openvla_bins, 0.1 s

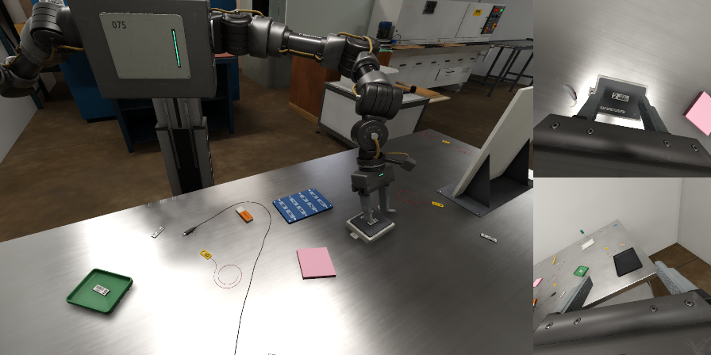R -773 -86 518, 31 83 -46, -95 28 -15, 110. L 292 91 633, 21 95 25, -83 30 -47, 60. Base. Camera 497, 3 -81 -59

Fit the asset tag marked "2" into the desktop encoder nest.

128 128 128 128 128 128 255 127 123 126 128 128 128 139 128 128 128
